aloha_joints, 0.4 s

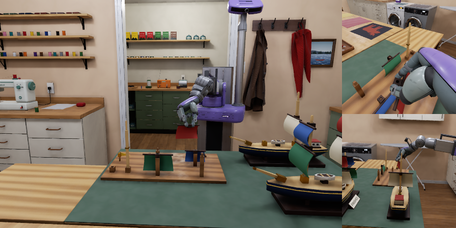R joints -6 97 97 -23 -50 80, 795 42 174, 50 34 -80, 58 -81 2, 0, tips 15 35 122, 16 61 122, 7 32 70, -8 28 65, -17 31 56. Torso joints 615. Base. Camera 1688 287 406, -92 -33 -20, -34 94 0
[-0.100, 1.688, 0.097, -0.394, -0.868, 1.396, 0.00, 0.015, 0.035, 0.122, 0.016, 0.061, 0.122, 0.007, 0.032, 0.070, -0.008, 0.028, 0.065, -0.017, 0.031, 0.056, 0.615, 0.000, 0.000, 0.000]

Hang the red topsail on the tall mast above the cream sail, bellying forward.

[-0.177, 1.767, 0.061, -0.195, -0.895, 1.122, 0.00, 0.017, 0.050, 0.116, 0.018, 0.047, 0.118, 0.007, 0.032, 0.070, -0.008, 0.028, 0.063, -0.016, 0.031, 0.058, 0.615, 0.000, 0.000, 0.000]
